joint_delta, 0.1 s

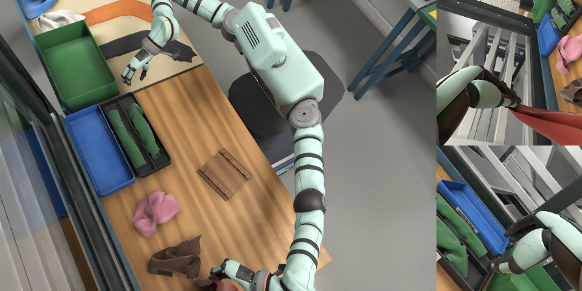R joints 102 84 -51 126 87 -84 86, 589 -175 962, 33 7 -94, 92 21 34, 42, tips 13 12 105, 18 67 105, 4 66 106. L joints 97 80 -18 36 144 -110 -47, 662 508 1048, 57 -12 -82, -35 86 -37, 0, tips 11 -39 105, 18 -39 104, 3 -42 107. Torso joints 73. Base. Camera 741 506 1938, -27 -31 -91, -87 49 8

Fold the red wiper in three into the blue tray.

R500500500500500500500499t500501500i500500500m500499500 L555508485490505464576500t504477490i497514494m501511494
